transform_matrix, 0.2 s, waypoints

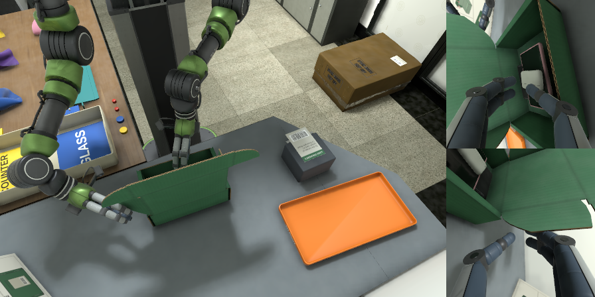R 540 -213 127, 62 74 -26, 30 8 95, 15, tips 0 -17 146, 12 15 147, -12 15 146. L 430 -38 98, 72 -34 -60, -54 26 -80, 16, tips 0 17 146, 12 -16 147, -12 -15 146. Base. Camera 861 -57 821, -52 18 -84, 32 95 0
right matrix: -0.726 0.297 0.620 0.540 0.667 0.084 0.741 -0.213 0.168 0.951 -0.259 0.127; gripper: 0.015; thumb: 0.000 -0.017 0.146; index: 0.012 0.015 0.147; middle: -0.012 0.015 0.146
left matrix: -0.430 -0.541 0.723 0.430 -0.903 0.260 -0.342 -0.038 -0.003 -0.799 -0.601 0.098; gripper: 0.016; thumb: 0.000 0.017 0.146; index: 0.012 -0.016 0.147; middle: -0.012 -0.015 0.146
base: 0.000 0.000 0.000

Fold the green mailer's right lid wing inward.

right matrix: -0.635 0.376 0.675 0.514 0.755 0.115 0.646 -0.185 0.165 0.920 -0.356 0.132; thumb: 0.000 -0.018 0.146; index: 0.012 0.015 0.146; middle: -0.012 0.016 0.147
left matrix: -0.420 -0.511 0.750 0.430 -0.907 0.237 -0.347 -0.037 -0.001 -0.827 -0.563 0.084; gripper: 0.031; thumb: 0.000 0.033 0.148; index: 0.012 -0.015 0.147
